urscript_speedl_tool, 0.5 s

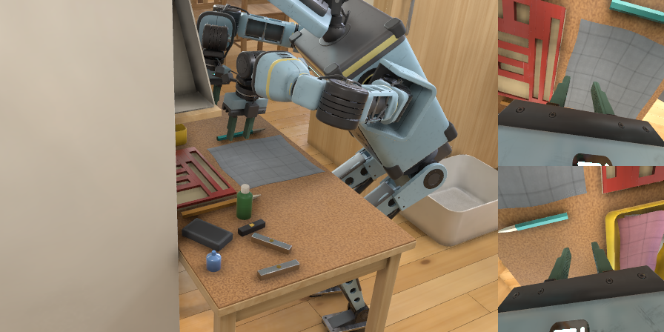R -97 700 1576, -10 99 -8, -85 -13 -51, 40. L 1 700 1389, -16 99 4, 86 12 50, 40. Base. Camera 796, 2 50 87, 100 -4 0

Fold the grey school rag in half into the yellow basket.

speedl(in_tool([0.118, -0.090, 0.048, 0.13, 0.06, 0.06]), a=5) # right
rq_move(154) # right
speedl(in_tool([-0.124, 0.088, 0.033, -0.13, -0.03, 0.04]), a=5) # left
rq_move(154) # left
set_base([0.000, 0.000, 0.000])
